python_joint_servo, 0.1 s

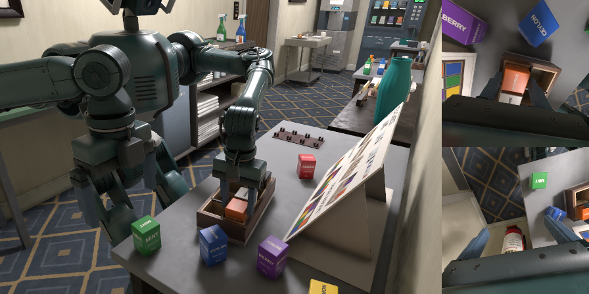R joints 124 76 -110 113 -78 99 -144, 382 -367 220, 1 0 -100, 0 100 0, 110. L joints 95 -9 -104 65 -80 78 -10, 459 -117 85, 1 0 -100, -99 -13 -1, 53. Torso joints 355. Base. Camera 732 -622 516, -48 76 -44, 84 55 2
right.servo_j([2.157, 1.332, -1.911, 1.970, -1.362, 1.725, -2.511])
right.gripper.move(0.110)
left.servo_j([1.651, -0.161, -1.819, 1.143, -1.395, 1.362, -0.167])
left.gripper.move(0.053)
torso.move(0.355)
base.move(0.000, 0.000, 0.000)

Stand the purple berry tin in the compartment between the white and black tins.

right.servo_j([2.152, 1.321, -1.912, 1.968, -1.362, 1.717, -2.495])
right.gripper.move(0.070)
left.servo_j([1.654, -0.159, -1.817, 1.145, -1.394, 1.364, -0.167])
left.gripper.move(0.061)
